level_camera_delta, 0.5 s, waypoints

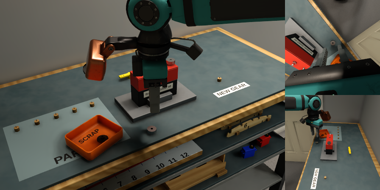R 17 419 588, 1 100 1, 4 1 -100, 34. Camera 520, -1 56 83, 100 2 0

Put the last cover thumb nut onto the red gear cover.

R499544499499441501500
